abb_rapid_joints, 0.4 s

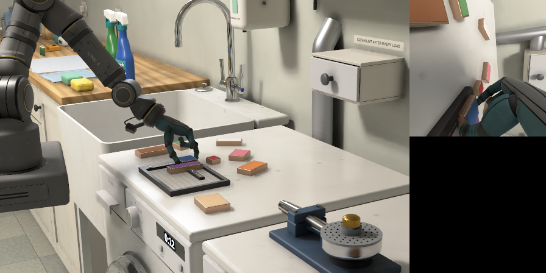R joints -70 36 -59 133 47 -12 -46, 467 -12 875, 12 -59 -80, 98 18 1, 24, tips 13 14 104, 13 63 105, 5 38 53. Torso joints 537. Base. Camera 127 -1579 1373, 23 93 -27, 97 -25 -4
MoveAbsJ [-70.0,35.6,-59.0,133.5,47.0,-11.9,-46.0], vmax, fine, tool0;
g_MoveTo 24.0;
Set_thumb [12.8,13.9,104.3];
Set_index [12.7,63.5,105.3];
Set_middle [5.4,37.6,52.7];
Set_torso [537.0];
Set_base [0.0,0.0,0.0];

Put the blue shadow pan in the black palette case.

MoveAbsJ [-71.7,35.3,-60.9,133.6,47.6,-10.9,-46.8], vmax, fine, tool0;
g_MoveTo 28.3;
Set_thumb [12.7,10.5,104.4];
Set_index [12.6,67.1,105.3];
Set_middle [5.4,37.6,52.6];
Set_base [-0.1,0.0,0.0];
